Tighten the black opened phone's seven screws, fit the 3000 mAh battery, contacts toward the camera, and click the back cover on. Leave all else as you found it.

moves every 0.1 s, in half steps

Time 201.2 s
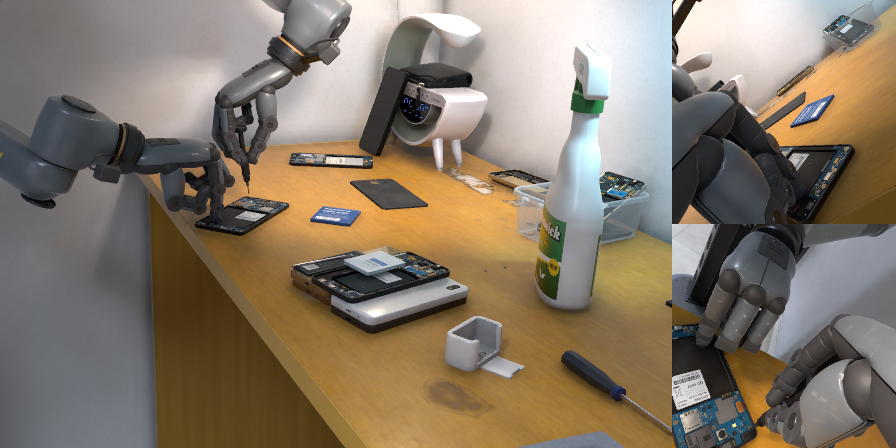C519 R468576543500600499403500478000t517538623i524553624m506556624r486543556e459495479 L461590521542588522422547458000t523456581i523462619m506456575r487460567e341536530

hold
hold
hold
Li500503499
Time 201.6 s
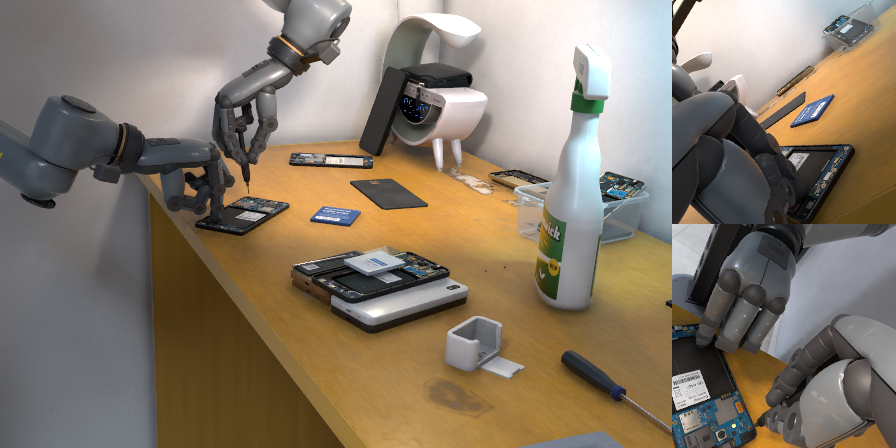C519 R468576543500600499403500478000t517538623i524553624m506556624r486543556e459495479 L461590521542588522422547458000t523456581i523462620m506456575r487460567e341536530

Li500502499
hold
hold
Li500502499
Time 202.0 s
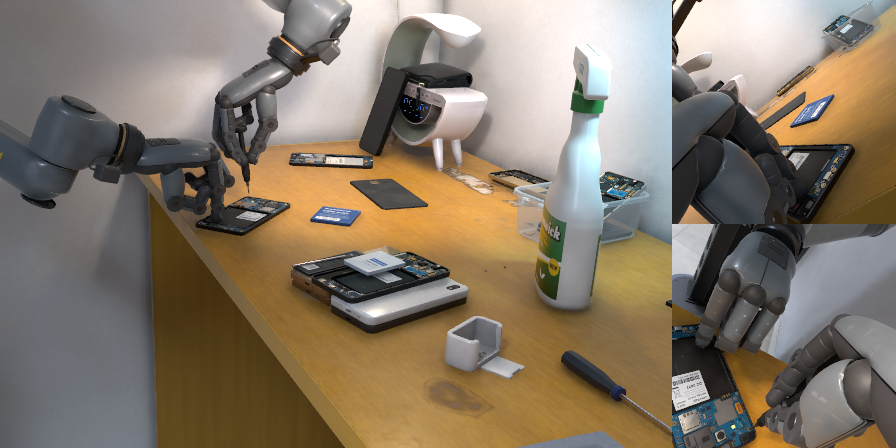C519 R468576543500600499403500478000t517538623i524553624m506556624r486543556e459495479 L461590521542588522422547458000t523457581i523461620m506456575r487460567e341536530

hold
Li500501499
hold
R500504500
